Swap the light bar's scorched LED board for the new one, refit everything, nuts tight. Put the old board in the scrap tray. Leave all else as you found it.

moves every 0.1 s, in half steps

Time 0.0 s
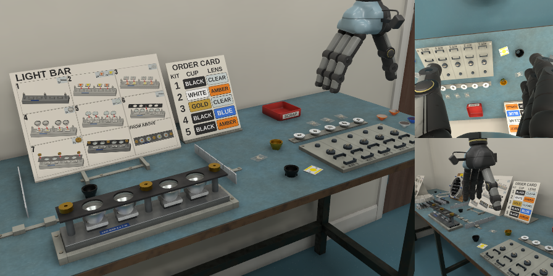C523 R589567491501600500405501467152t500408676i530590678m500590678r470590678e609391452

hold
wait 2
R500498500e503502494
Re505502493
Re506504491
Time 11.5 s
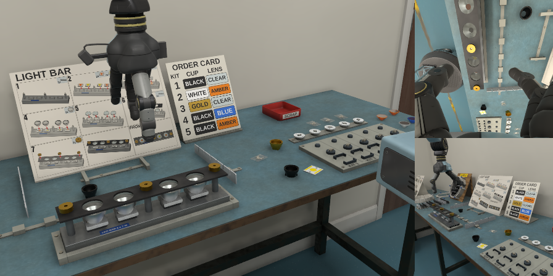C523 R462574448500600499473501596102t500432676i530625657m500557678r470625657e552442414

R504526487500592500500t500509500m500488500
R504524488500592500500t500509500m500488500
R502524486500592500500t500509500m500488500
R502526486500592500500t500509500m500488500
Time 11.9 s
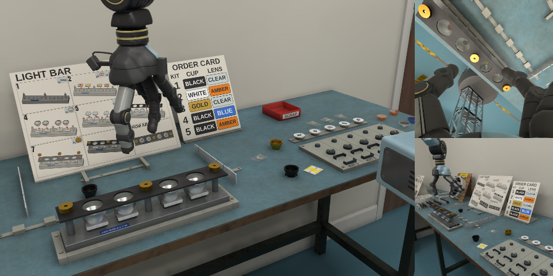C523 R462579445499600499541501591078t500441676i530625657m500543678r470625657e548443406

R502526486502592498500t500509500m500488500
R504526488500592498500t500509500m500495500
R502526486500592500500t500511500m500495500
R502526486500592500500t500512500m500496500
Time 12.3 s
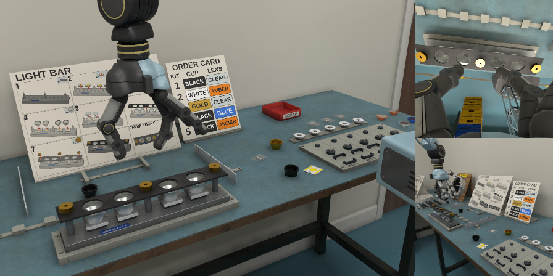C523 R462585442499600499590501543058t500451676i530625657m500533678r470625657e543446398

R502526486502590500500t500512500
R502526488502586500500t500512500m500498500
R504526490500576500500t500504499i500499501m500493498r500499501
R504526490500566498500t500515496i500494505m500476492r500494505e477524458
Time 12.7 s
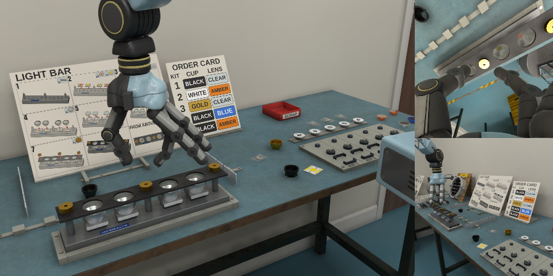C523 R463591439499600500598501481042t500464676i530625657m500529678r470625657e539450389

R503528492500554498500t500502500i500501500m500501501r500501500e470532446
R501532492500542500500t500503500i500501499m500502501r500501499e467538440
R501536496500528500500t500499502m500514504e470540450
R502538498500516500500t500500501e472538463
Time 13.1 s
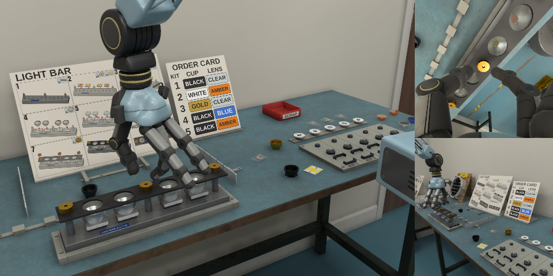C523 R463597438500600500586500450033t500468675i530624657m500525677r470624657e532458378

R500534500500508500500e478530474
R500524500e484522483
R502512500
hold
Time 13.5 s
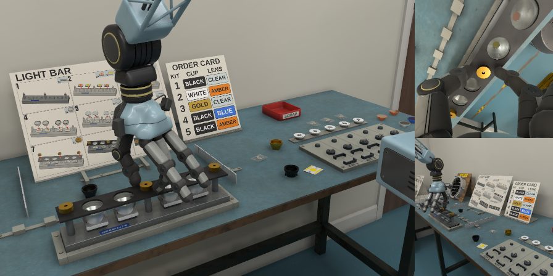C523 R463603438500600500585500447038t500468676i530624657m500529678r470624657e528463374

hold
hold
R496502497t500502500m500498500
R495504495t500506500m500495500
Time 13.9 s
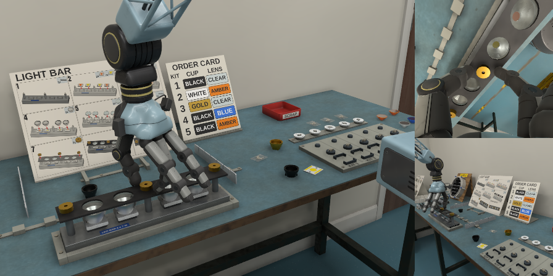C523 R463603438500600500585500447037t500469676i530624657m500529678r470624657e528463374

R497504495500498500500t500505500m500491500
Rt500505500m500495500
Rt500505500m500495500
R500504500500498500500t500505500m500496500
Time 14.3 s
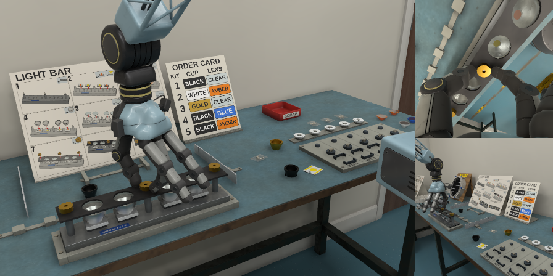C523 R462603437499600501585501447026t500474676i530624657m500523678r470624657e528463374

R500504500500496500500t500505500
R500504500500488500500t500503499i500499501m500495499r500499501
R500504500500458500500t500506497i500494505m500489496r500494505
R502504500500424498500t500509496i500493506m500484494r500493506
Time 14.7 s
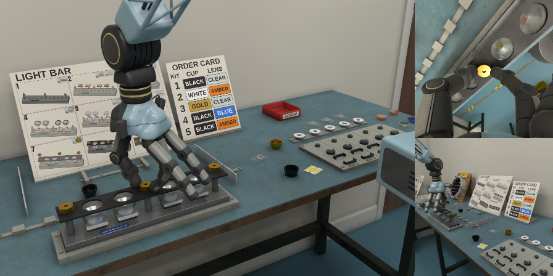C523 R462603437499600501594501467021t500476675i530621660m500521677r470621660e529461376

R502504500500406500500i500492506r500492506
R500502500500400500500t500509497i500492506m500485495r500492506
R500502500500400500500i500492506r500492506
R498502500500400500500i500492505r500492505
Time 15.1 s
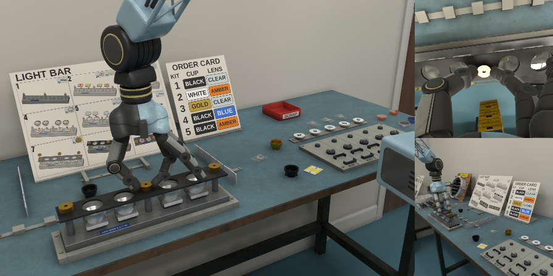C523 R462603437500600501592500538020t500477675i530612667m500521677r470612667e532457385

R500502500500400500500i500492505r500492505
R498502500500400500500i500492505r500492505
R498502500498400500500i500492505r500492505
R498500500498398500500t500508498i500492505r500492505
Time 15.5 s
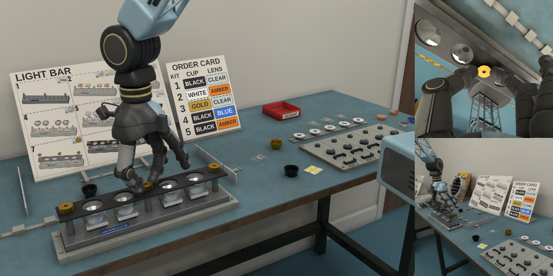C523 R463603437500600500542500591020t500477675i530602673m500521677r470602673e535454396

R498500500500396502500
R498500500500396502500
R498500498500396502500
R498500498498396500500e511498544
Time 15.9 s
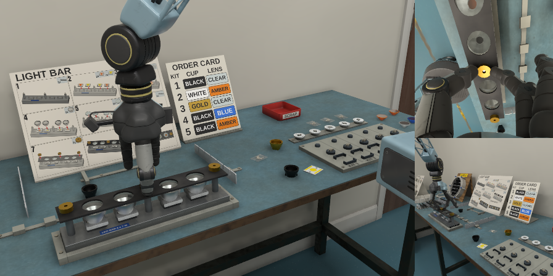C523 R463603438500600500467500594020t500477675i530598675m500521678r470598675e538452406

R498500498500396500500
R496500497500396500500
R498500498500396502500
R498500498498396502500
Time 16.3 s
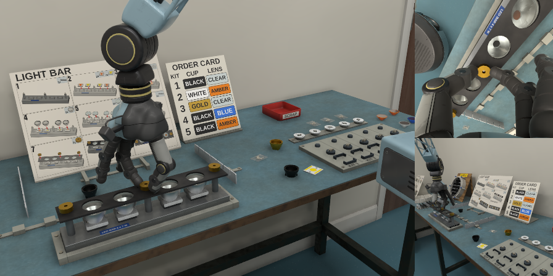C523 R463603438500600500411500545020t500477675i530598675m500521677r470598675e541452416

R498500498498396500500
R498500498500394500500
R499500496500394502500
R498500498500396502500
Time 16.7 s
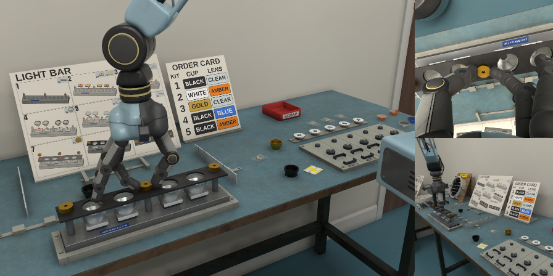C523 R462603438500600500405500469020t500477675i530598676m500520677r470598675e544453426

R500500498500396500500
R501500496500396500500
R500500498500398500500
R500498498500400502500
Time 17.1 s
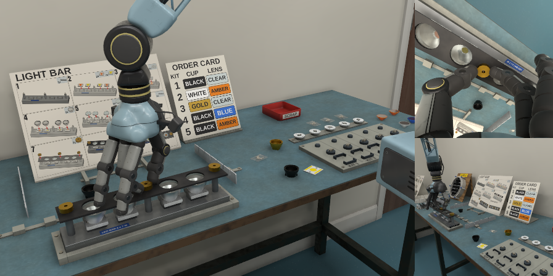C523 R462603438501600501453501412020t500476676i530598676m500520677r470598675e547456436

R500498498500402502500
R500500498500402500500
R500498498500402500500
R500498498500402500500
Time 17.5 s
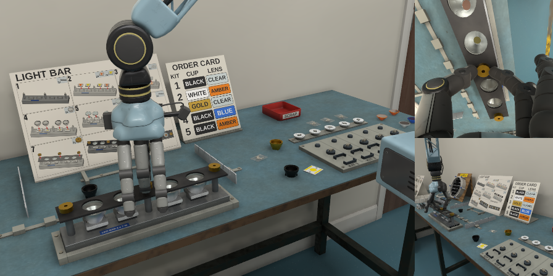C523 R462603437500600501525501403020t500476676i530598676m500519677r470598676e550459446

R500498500500404502500
R498498500500404502500
R498498500500406500500
R498498500500406500500
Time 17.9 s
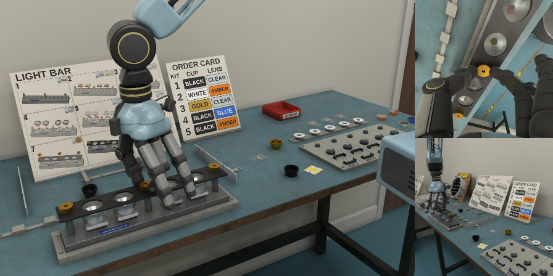C523 R462603437500600501582501443020t500477676i530598676m500520678r470598676e553464455

R498498500500406500500
R500498500500408502500
R498498500500412502500
R498498500500442500500
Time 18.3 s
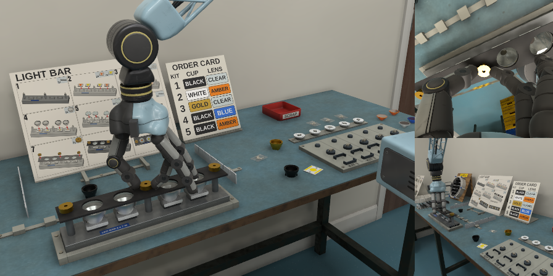C523 R463603437500600501600500506020t500477675i530598676m500521678r470598676e556470464

R498498500500476500500
hold
hold
R498496502t500507498m500486495
R497494504t500503499m500494498
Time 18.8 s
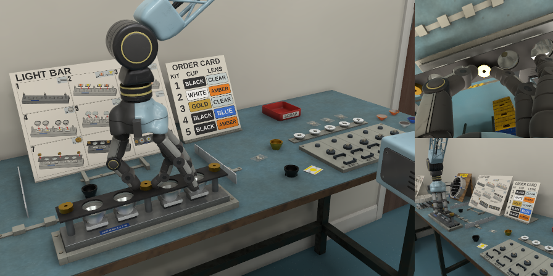C523 R462603437500600501599500511020t500478675i530598676m500521678r470598676e556472465

Rt500499500m500499500
R500496502500504500500m500500499
R500498502500506500500t500498500m500500499
R500498502500512500500t500498500m500500499
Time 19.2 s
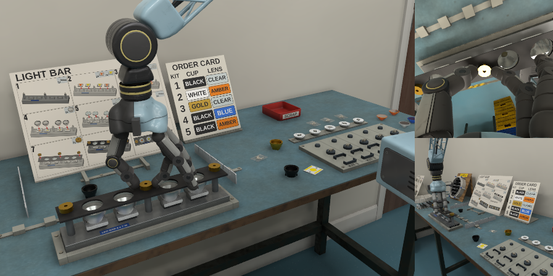C523 R462602438500600501600500509023t500477675i530598676m500523678r470598676e556471465

R500500500500542500500t500497500m500501500
R500500500498574500500t500494500i500506497m500505500r500506497
R500500498498590500500i500515491m500506500r500515491
R502500500500594498500t500495500i500519487m500504500r500519487
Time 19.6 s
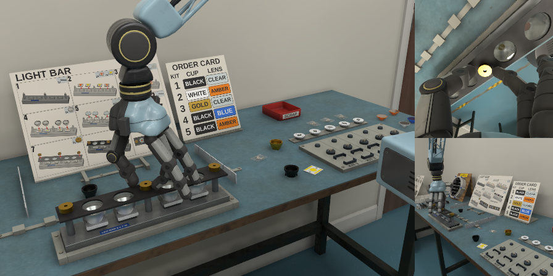C523 R462603438500600500593500463032t500472676i530604673m500527678r470604673e555467460

R502500500500594498500i500517488r500517488
R500500500500594500500i500513490r500513490
R500500500500594500500i500508493r500508493
R500498498500594498500i500505496r500505496
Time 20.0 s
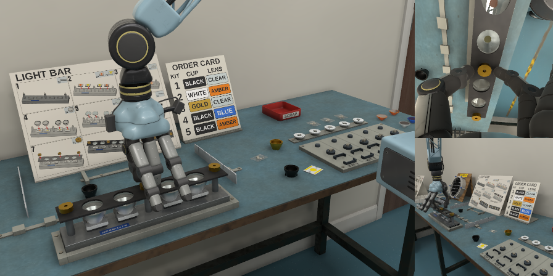C523 R462603438500600500546500411036t500469676i530622660m500529678r470622660e552461451

R500498500500596498500
R502500500500598500500
R502500500500598500500
R502500500500598498500
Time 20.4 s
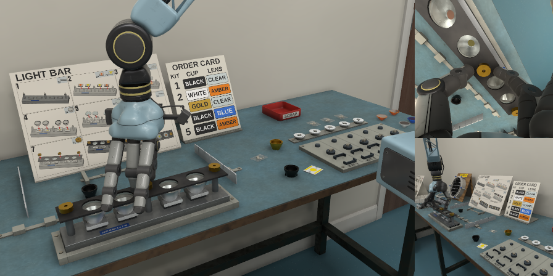C523 R462603438500600500475500403036t500469676i530625657m500529678r470625657e549457441

R500498500500598500500
R500500498500598500500
R502500500500600500500
R500500500500602500500
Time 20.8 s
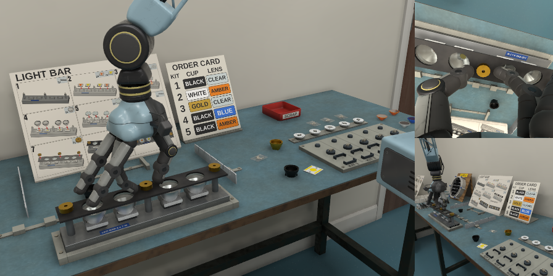C523 R462603438500600500416500446036t500469676i530625657m500529678r470625657e546454431

R500500500498602498500
R500500500498602498500
R500500500500602500500
R502498498500602500500
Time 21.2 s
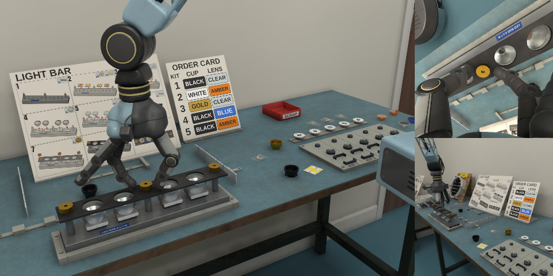C523 R462603438501600499402501520036t500469676i530625657m500529678r470625657e543453422

R502498498500602500500
R500500500500602500500
R500500500500602498500
R502500500500602498500
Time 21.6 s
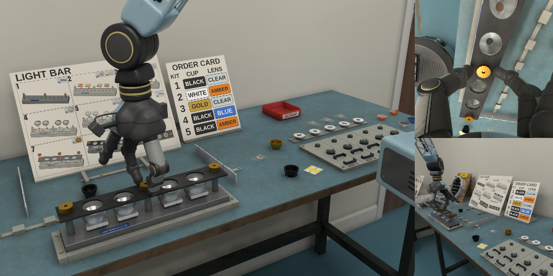C523 R462602437500600499444501583036t500469676i530625657m500529678r470625657e540452412

R500500500500602500500
R500500500502602500500
R500500500502602498500
R500500498500602500500
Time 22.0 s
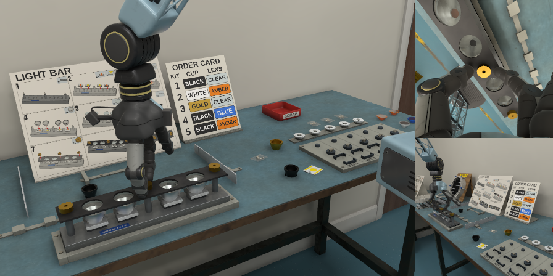C523 R462602438500600500518500598036t500469676i530625657m500529678r470625657e537453401

R500500500500600500500
R502500500500598500500
R502502498500598498500
R502502498500598498500e483516444
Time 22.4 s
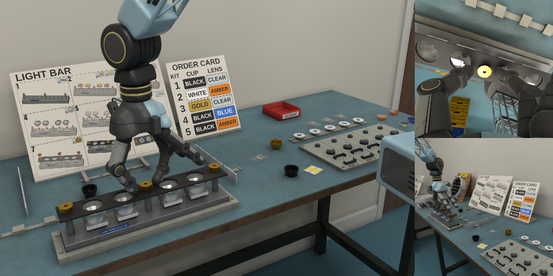C523 R462603437500600499580501559036t500469676i530625657m500529678r470625657e534455391

R500500500502598500500
R500500500502598500500
R500500500500596500500
R500500502500594500500
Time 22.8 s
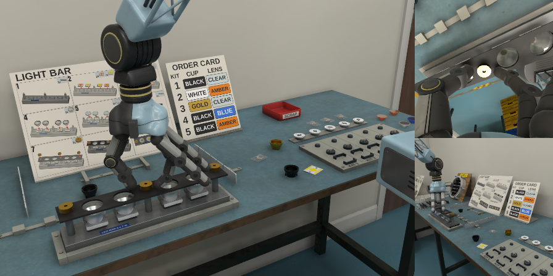C523 R462602437499600500599501490036t500469676i530625657m500529678r470625657e531459380

R502500500500592498500
R500500500500562500500
R500500500500524500500
hold
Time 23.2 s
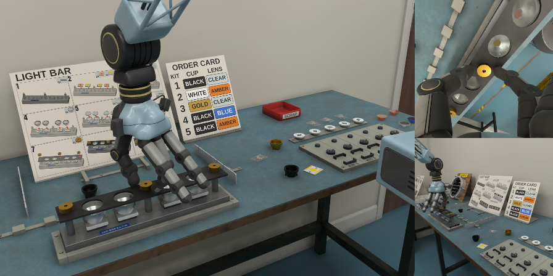C523 R462602437500600500585501447036t500469676i530625657m500529678r470625657e529462374

hold
R500502500m500499500
R502504500t500504500m500495500
R502504500
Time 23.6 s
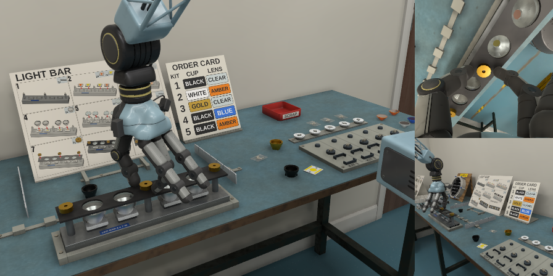C523 R462603437500600500585500447033t500471676i530625657m500527678r470625657e528462375

Rt500504500m500495500
Rt500504500m500495500
R500504500500498500500t500504500m500495500
R500504500500496500500t500504500
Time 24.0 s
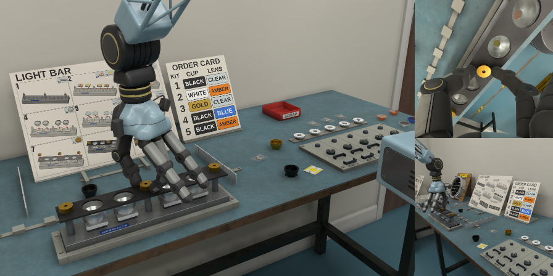C523 R462603437500600500585500448025t500474676i530625657m500523678r470625657e528462375

R500504500500488500500t500504500m500500501
R500504500500456500500t500502500m500495499
R502504500500424500500t500506498i500497503m500488496r500497503
R502504502500406500500t500511496i500493506m500480492r500493506
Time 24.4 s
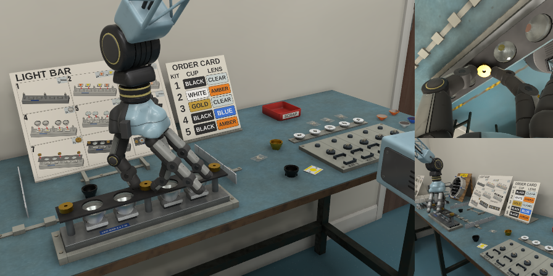C523 R462603437500600500599500484022t500476675i530623658m500522678r470623658e530460379

R502502502500402500500i500491507m500479492r500491507
R500502502500400500500t500512496i500490508m500479492r500490508
R500502502500400502500i500493505r500493505e513486545
R500502502500400502500t500511496i500496503r500496503
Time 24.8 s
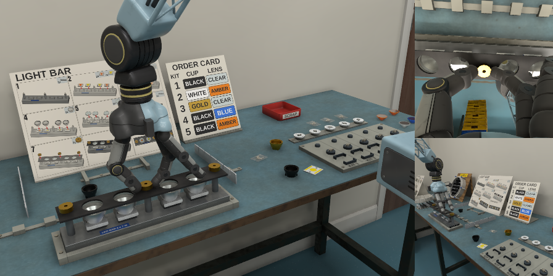C523 R463603437499600500584500554021t500477675i530609669m500521677r470609669e533456388

R498500502500400500500
R497500504500398500500
R498500502500396502500
R496500501500396502500
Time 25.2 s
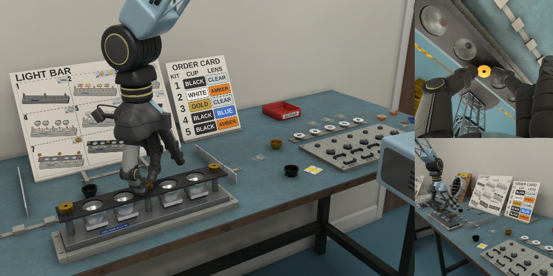C523 R463603437500600500524500597021t500477675i530608670m500521677r470608670e536454398

R496500501500396500500
R496500499500396500500
R496500499498394502500
R496500499498394502500
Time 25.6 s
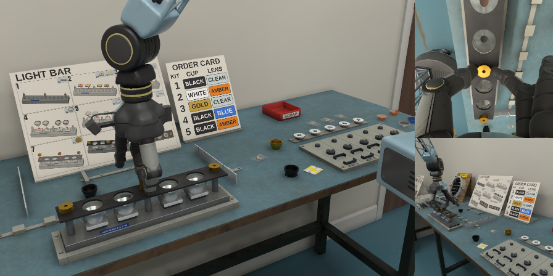C523 R463603438500600500450500586021t500477675i530609670m500521677r470609670e539452409

R496500499500396502500
R496500497500396500500
R496498497500394500500
R497498495500394502500
